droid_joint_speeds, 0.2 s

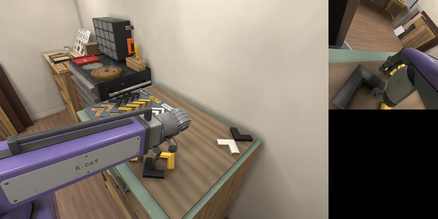R joints 1 81 29 25 -109 -137, 458 58 51, -1 1 -100, -74 67 1, 40, tips 15 20 122, 24 75 123, 6 75 123, -8 32 78, -19 33 70. Torso joints 693. Base. Camera 244 -320 590, 51 65 -57, 79 -61 1

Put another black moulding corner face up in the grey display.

[0.00, -0.11, 0.013, -0.01, 0.10, -0.05, 0.58, 0.000, 0.000, 0.000, 0.000, 0.000, 0.000, 0.000, 0.000, 0.000, 0.000, 0.000, 0.000, 0.000, 0.000, 0.000, 0.000, 0.000, 0.000, 0.00]
